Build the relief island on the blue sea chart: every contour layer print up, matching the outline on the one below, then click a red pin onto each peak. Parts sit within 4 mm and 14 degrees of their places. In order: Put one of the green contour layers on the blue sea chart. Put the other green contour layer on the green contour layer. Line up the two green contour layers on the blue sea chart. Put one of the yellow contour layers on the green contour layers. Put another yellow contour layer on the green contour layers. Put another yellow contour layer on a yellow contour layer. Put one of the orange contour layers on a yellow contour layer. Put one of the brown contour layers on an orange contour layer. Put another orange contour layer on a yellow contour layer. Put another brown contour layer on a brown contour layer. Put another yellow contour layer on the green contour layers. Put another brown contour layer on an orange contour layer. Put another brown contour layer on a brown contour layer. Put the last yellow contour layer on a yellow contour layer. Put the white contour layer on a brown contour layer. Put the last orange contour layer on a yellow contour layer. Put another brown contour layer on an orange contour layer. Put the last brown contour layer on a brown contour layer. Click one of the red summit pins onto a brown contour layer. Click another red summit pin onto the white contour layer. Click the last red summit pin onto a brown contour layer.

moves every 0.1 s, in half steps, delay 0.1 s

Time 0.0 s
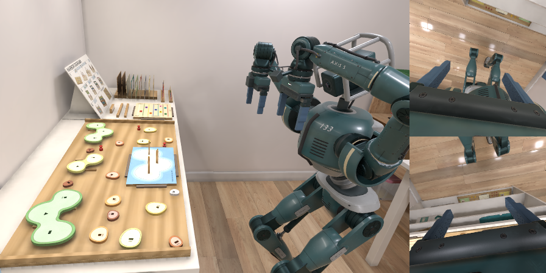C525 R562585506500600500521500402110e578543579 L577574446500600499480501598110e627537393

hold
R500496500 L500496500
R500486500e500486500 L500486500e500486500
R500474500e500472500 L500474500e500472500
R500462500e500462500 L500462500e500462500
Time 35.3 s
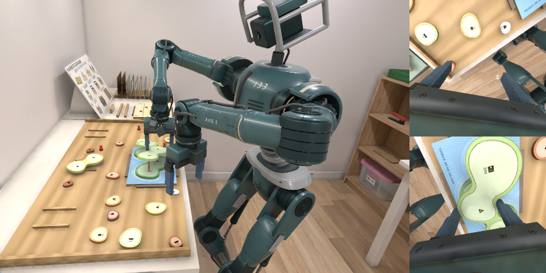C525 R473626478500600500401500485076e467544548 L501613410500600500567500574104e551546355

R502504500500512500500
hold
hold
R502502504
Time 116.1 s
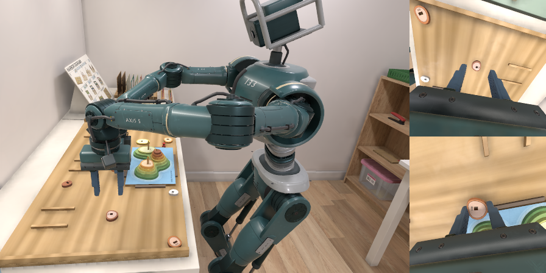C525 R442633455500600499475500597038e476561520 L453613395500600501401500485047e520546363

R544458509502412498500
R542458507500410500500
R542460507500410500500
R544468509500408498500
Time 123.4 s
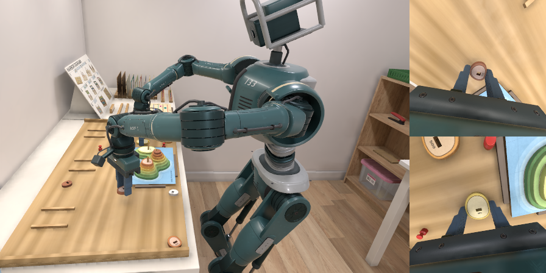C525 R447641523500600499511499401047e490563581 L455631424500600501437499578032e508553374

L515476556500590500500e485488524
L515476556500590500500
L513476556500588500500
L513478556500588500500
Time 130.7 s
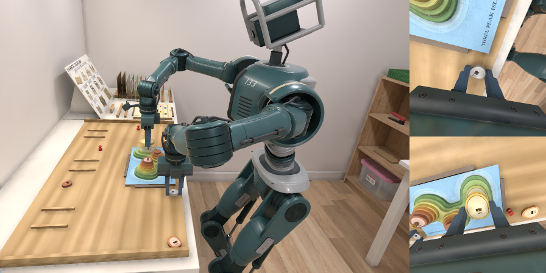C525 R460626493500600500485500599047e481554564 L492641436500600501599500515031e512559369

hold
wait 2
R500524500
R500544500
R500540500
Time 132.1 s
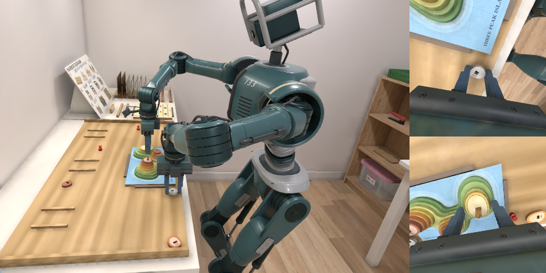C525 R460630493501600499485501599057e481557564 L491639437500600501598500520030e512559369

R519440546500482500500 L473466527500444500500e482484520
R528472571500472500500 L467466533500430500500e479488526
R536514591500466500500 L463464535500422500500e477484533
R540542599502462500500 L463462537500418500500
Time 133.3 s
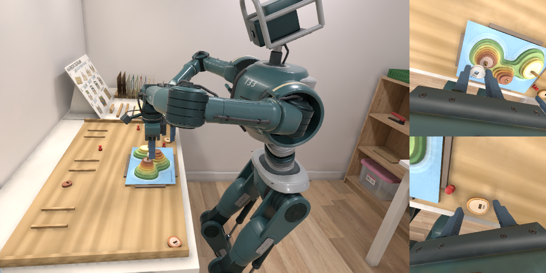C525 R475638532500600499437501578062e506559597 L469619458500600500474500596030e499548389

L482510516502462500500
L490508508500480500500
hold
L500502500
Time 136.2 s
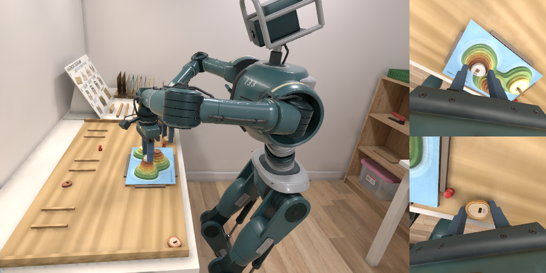C525 R474638531500600499441501581048e505559596 L466621460500600500453500588040e497550393

R475458441502572500500 L536498409500552500500e546492415
R471460435500582500500 L542514399500560500500e556504409
R470460431500586500500 L544524395500560498500e564514409
R470462431500586500500 L542526395500560498500e570516414
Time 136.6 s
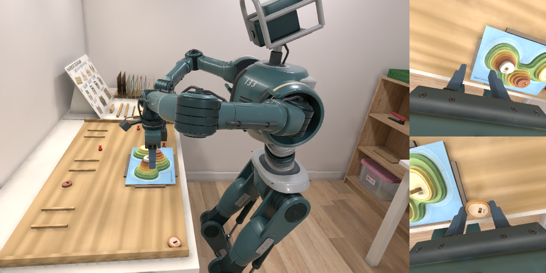C525 R469629519500600500488500599048e496556587 L473620443499600501487499599047e507549376

R470464433500586500500 L544528395500562500500e576518422
R470470433498586500500 L544530395498562500500e582518428
R473482437500580500500e467486441 L544528397498562500500e589518432
R475494443500572500500e471490443 L542528395500562500500e593518442
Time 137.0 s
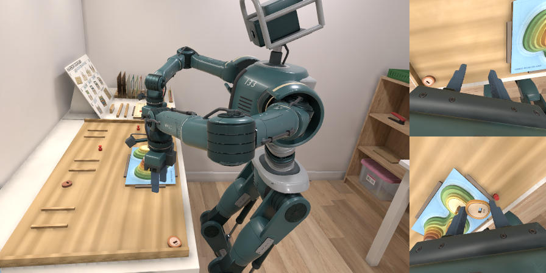C525 R463622504500600500550500587048e487553575 L482626420499600501532499595047e523552359

R481504456500558502500 L542528395500562498500
R487512470500540502500 L542528397498562500500
R494508484498520500500 L540524405498558500500
L534522417498550500500
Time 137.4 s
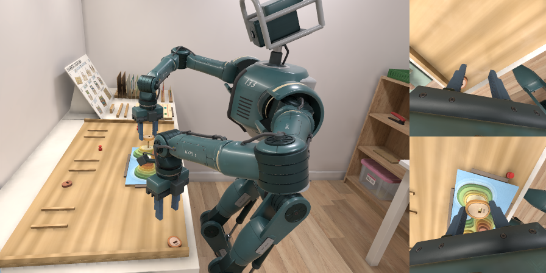C525 R459622494500600500582500558048e482552565 L491632398499600501571500571047e545557347

R500500500 L525524437498536500500
R500502502500500500500 L517524458498524500500
L510514478500514498500
R500500500 L502504492
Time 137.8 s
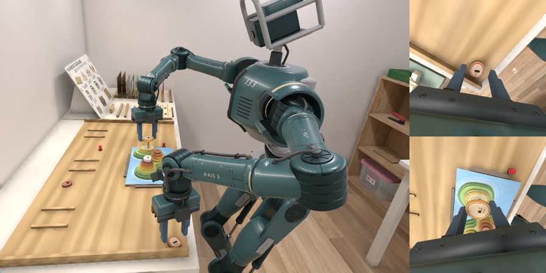C525 R459622494500600499583500556048e481552565 L497637384499600501588500548047e558560344

hold
hold
R498506500 L498512502500504500500
R498514500 L498524502500508500500
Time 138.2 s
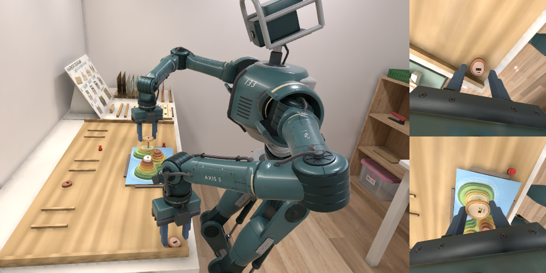C525 R459622494500600499583500555048e481552564 L497637383500600501589500546047e558560344

R500518500 L500522502
R500514500 L500512500500502502474
R502508500 L500504500
L500502500500500500500
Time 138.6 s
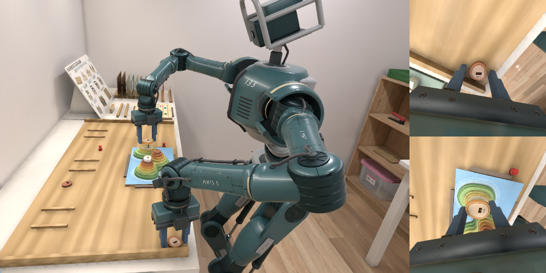C525 R458625494500600499583500556048e481554564 L497641383500600501590500543045e557561344

hold
hold
R500500500
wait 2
R500516500
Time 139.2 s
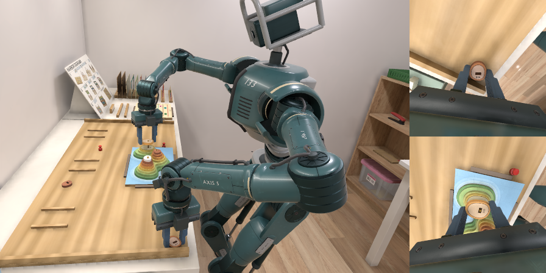C525 R459626494500600499583500556048e481554564 L497641383500600501590500543033e557561344

R500530500
R500528500
R498516500500500500511
hold
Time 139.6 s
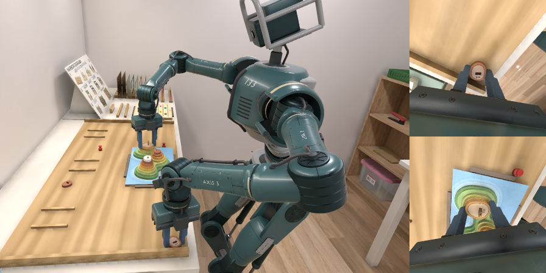C525 R459631494501600499583500556048e481556564 L497641383500600501590500543033e557561344

R500502500
hold
R500498500 L500498502
R498484502 L498486510500498500500
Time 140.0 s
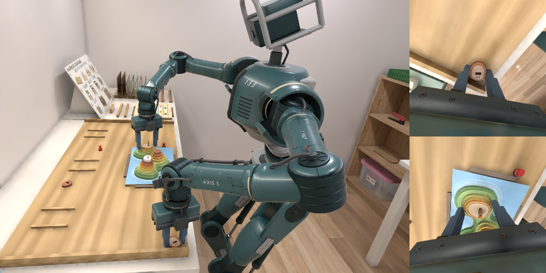C525 R458631494500600499583500556059e481557564 L497641383500600501590500543033e557561344

R494466510 L492470522500494500500
R481462532 L483466550500486500500e460484509
R463468555 L472470579500478500500e428480518
R448470575 L466472599500472500500e409480528
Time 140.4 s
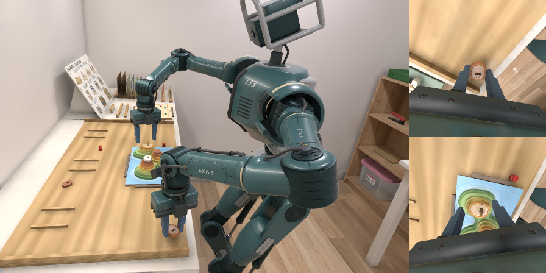C525 R456625498500600500583500556059e482554566 L495636391499600501587500549033e553559345

R444472585 L462470609500470500500e399480538
R442470587 L461468613500468500500e393478550
R442472585 L463468615500468500500e397480558
R446476581 L463470615502468500500e403484568
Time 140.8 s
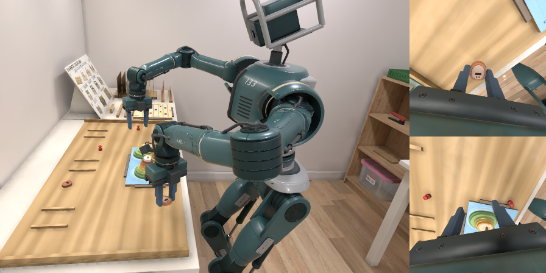C525 R443618516500600499583500556059e487552575 L487629414500600500574500568033e532555353

R454478571 L463470613502468500500e412484574
R463482555 L463468613502468500500e420482580
R473486539 L461468613500468502500e426480588
R486494522 L461470613500468502500e432484596
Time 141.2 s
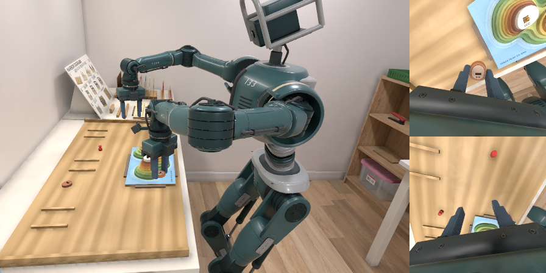C525 R434614530501600499583500556059e490552580 L479622438500600500556500583033e512551369

L461472615502468500500e442488595
L463482615502468500500
L461494615500468500500
L461504617500468502500
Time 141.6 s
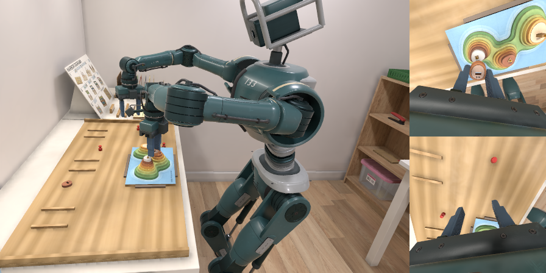C525 R433613532500600499583500556059e490552580 L471618463501600500534500594033e498548391

L461508615502468502500e473512615
L464508607502470502500e482514610
L466510593500474502500e492516600
L475516567500482502500e498516576
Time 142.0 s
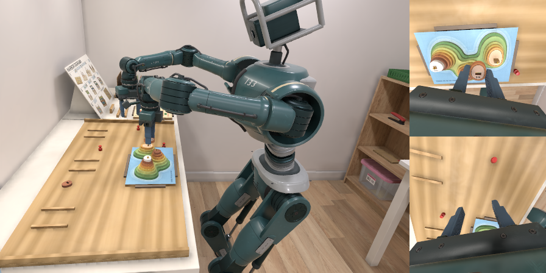C525 R433614532500600500583500556059e490552580 L463619487501600500512500599033e492551416

L483522540502488502500
L490516518
hold
L498502500500500500500
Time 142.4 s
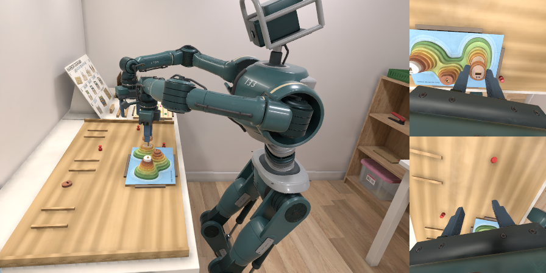C525 R433614532500600500583500556059e490552580 L460622495500600501504499600033e492554428

hold
L500500498
L500500498
L500506498
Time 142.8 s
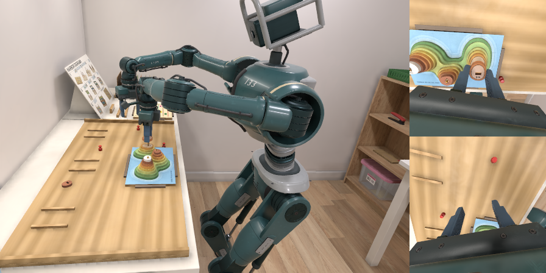C525 R433614532500600499583500556059e490552580 L460622495500600501504499600033e492554428

L500514500
L500518500
L500516500
hold
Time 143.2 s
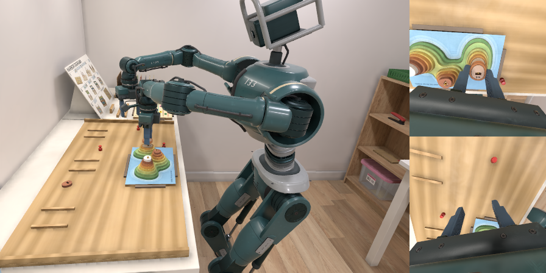C525 R433614532500600499583500556059e490552580 L460625495500600501504499600033e492556428

L500502500
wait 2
L500508500
L500516500
L500516500
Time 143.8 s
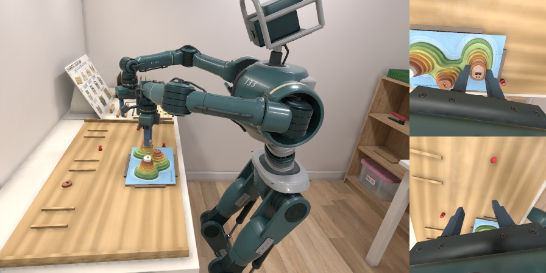C525 R433614532500600499583500556059e490552580 L460626495500600501504499600033e492557428

L500512500500500500510
L500508500
hold
hold
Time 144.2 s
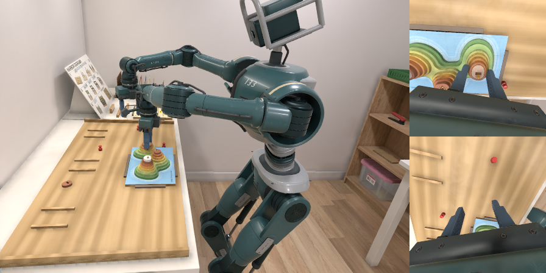C525 R433614532500600499583500556059e490552580 L460629495500600501504499600043e492558428

L500498500
L500486500
L500468500
L500448500
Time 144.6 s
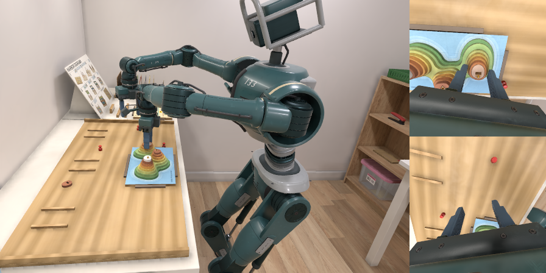C525 R433614532500600499583500556059e490552580 L460628495500600501504499600043e492558428

L500436500e504458496
L500444500e504464498
L500460500
L500478500
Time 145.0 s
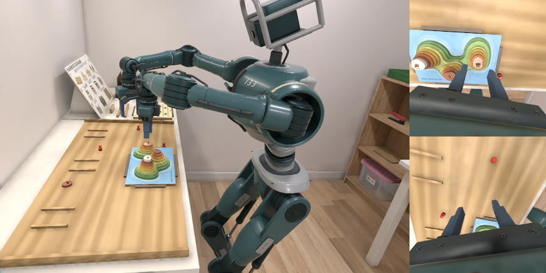C525 R433614532500600499583500556059e490552580 L460616495500600501504499600043e492551427

hold
hold
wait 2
B500500499
B501496491
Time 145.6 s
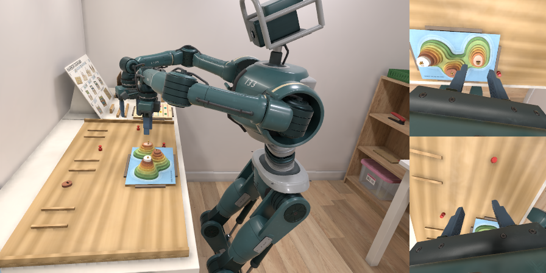C525 R433614532500600499583500556059e490552580 L460613495500600501504499600043e492550427

B502489477
B503481460
B504475446
B504471436
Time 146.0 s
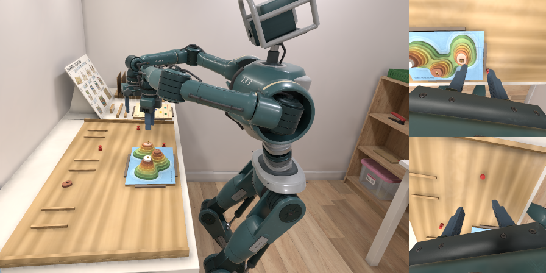C525 R436613549500600500588500548059e496552589 L460613510500600501512499599043e488550436

B504469432
B504470433
R500500500 B504472438
B504477447
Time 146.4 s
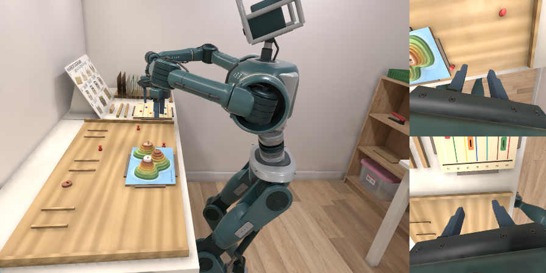C525 R449614588500600499595500530059e515552615 L465614545501600500532500595043e478550467

B503483461
B501490478
hold
hold
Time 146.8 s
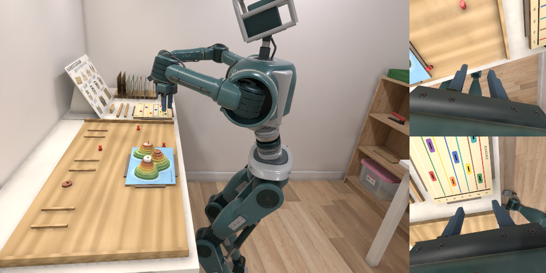C525 R459614606500600499598500520059e530552629 L470614562500600500541500591043e475550486

hold
hold
hold
hold
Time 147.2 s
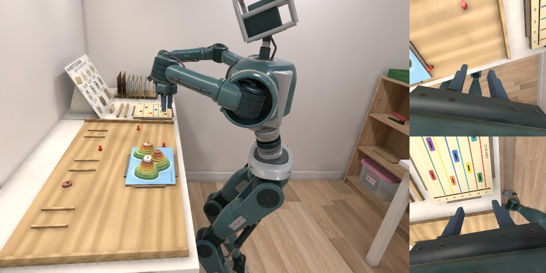C525 R459614605500600499598500521059e530552628 L470613561500600500541499591043e475550486

hold
R492506482500488500470 L490504482500500500503
R481512462500474500500 L479508460
R469518437502458500500 L465512435500502500500
R460520421500444500500 L454514419
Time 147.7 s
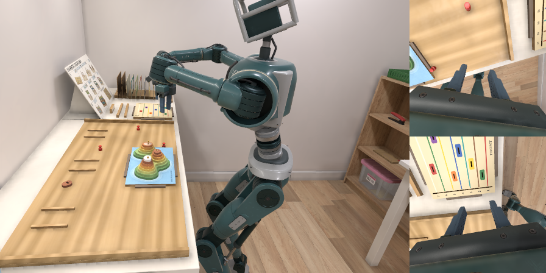C525 R457615602500600499596500529045e527552627 L468614557500600500541499591046e473550482

R454526405500434500500 L446516403500502500500e474498411
R450530397500428502500 L444520393500502500500e480496400
R448538395500428502500 L442520389500504500500
R450544399500430500500 L440520389
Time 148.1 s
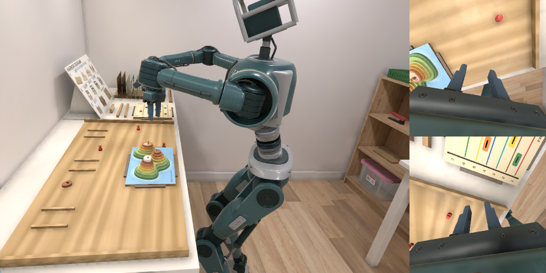C525 R448620582500600500572500570029e514555616 L457618537500600501543499590046e468550463

R454546407500436500500 L440520391498502500500
R460546421500444502500 L442520389498502500500e504506414
R473542443498460502500 L442520389
R481534462498474502500 L440518389500502500500
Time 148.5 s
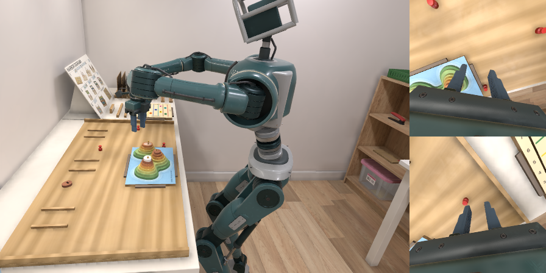C525 R438630562500600500532500595029e502562599 L444622514500600501545499589046e467552443

R490520482500488500500 L440520391500504500500
R498506494500496500500 L440520391e517512438
L440520389498502500500e517508448
L442520389498502500500e517510454
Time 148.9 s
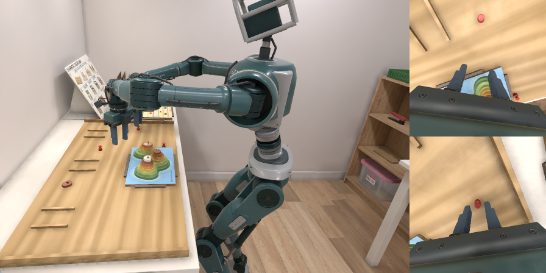C525 R435635557500600499520501598029e500565593 L431626490500600501547499589046e470555427

L440520389500502500500e515516460
L440520389500502500500e513518468
L440520389500504500500e510518478
L442520393e506520488
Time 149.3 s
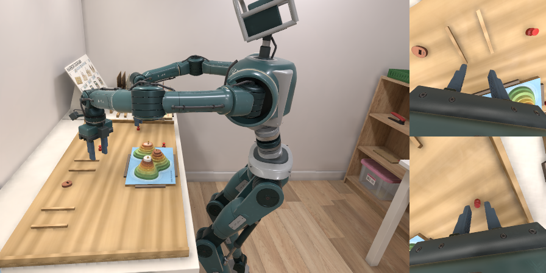C525 R435634557500600499520501598029e500564594 L418630466500600501548499588046e474558418

L446516401498502502500e500514498
L452518411498502502500
L463518435
L475520457
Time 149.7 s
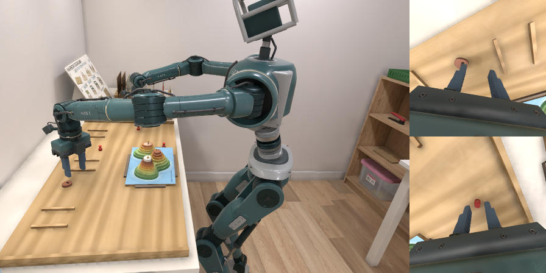C525 R436635557500600499520501598029e500565594 L406635445500600501550499587046e474562417

L488512478
hold
hold
L500500502
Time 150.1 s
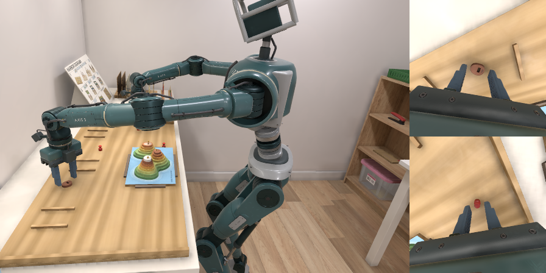C525 R436635557500600499520501598029e500565594 L403637439500600501550499587046e473565419

hold
hold
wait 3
R498522498 L500512498500504500500
R498540498 L500524496500508500500
